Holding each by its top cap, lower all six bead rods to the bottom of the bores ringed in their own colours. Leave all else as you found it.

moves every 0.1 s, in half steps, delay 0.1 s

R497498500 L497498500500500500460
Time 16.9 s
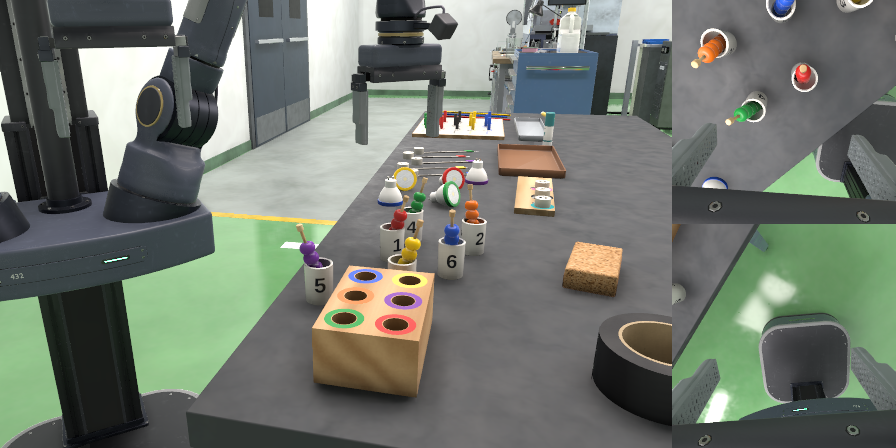C520 R446528395500600500411500454110e372462423 L523541450500600500411500454110e466460499

L500506490500498503460
L504518473503492507460
L509534452505488511500
L512546438505488513460
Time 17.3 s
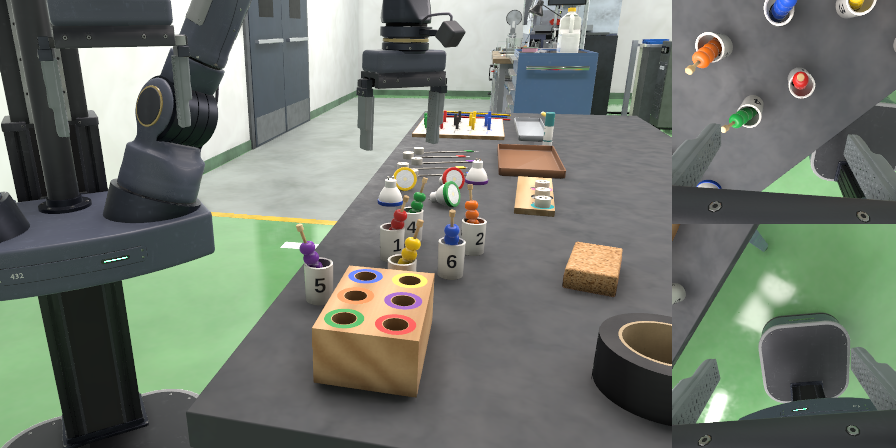C520 R446527395500600500411500455110e373462423 L524545445495600502413497450089e471462493

L511548442505488513460
L506544463504490512460
L502530480501492508470
hold
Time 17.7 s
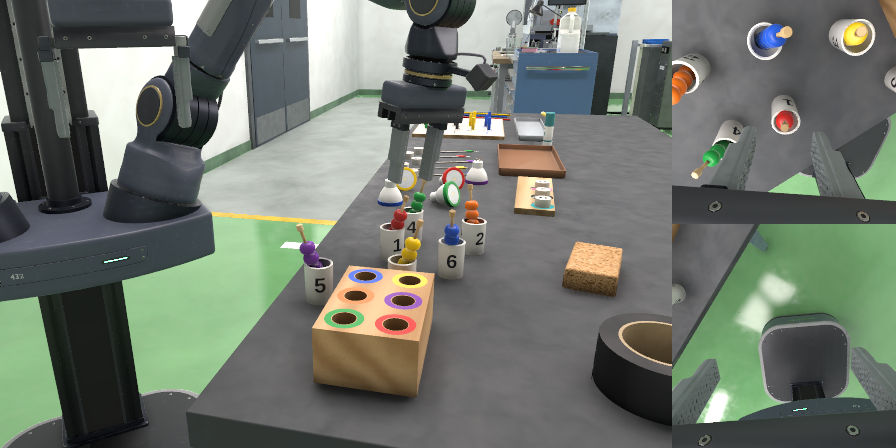C520 R446527395500600500411500455110e372462423 L526554436486599504418491444031e480469483

L497500500500498500500
hold
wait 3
L497496500
hold
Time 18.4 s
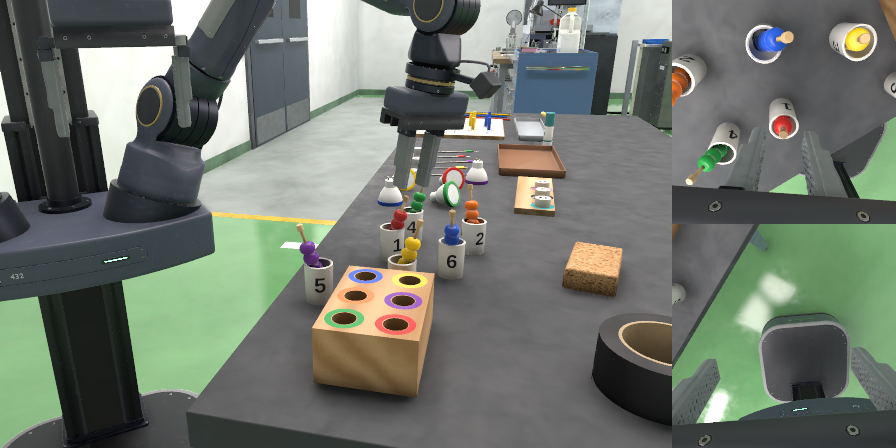C520 R446527395500600500411500455110e372462423 L526555436486599504418491443030e480469483

L497496500
hold
hold
L493508503
L492518504
